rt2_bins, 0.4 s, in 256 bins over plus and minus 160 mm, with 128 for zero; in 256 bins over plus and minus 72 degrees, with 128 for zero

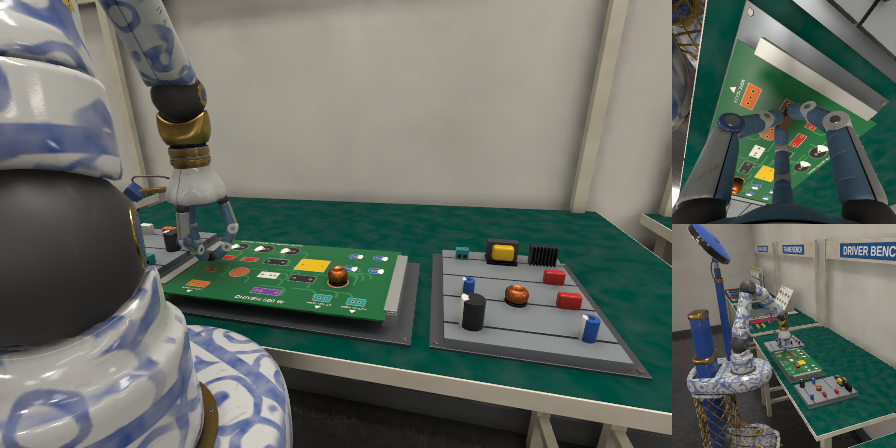R 312 245 64, 0 -1 -100, 93 36 0, 12, tips 0 -9 143, 15 4 146, -16 5 145. Base. Camera 10 -267 299, 75 58 -33, 60 -80 -4

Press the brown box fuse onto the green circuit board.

0 128 128 124 128 128 128 255 128 128 128 127 129 127 128 128 128 128 128 128
